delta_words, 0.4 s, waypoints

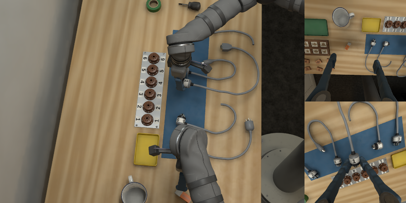R 36 1398 631, 3 100 -7, -28 -6 -96, 29. L 38 1264 292, 0 100 0, 23 0 97, 124. Camera 1498, -5 93 37, 100 5 0

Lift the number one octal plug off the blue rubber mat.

R left 5 up 56 away 8 tipnear 1 cw 16 tipright 9 close 29 L right 4 up 7 away 19 tipaway 7 ccw 3 tipleft 1 close 9
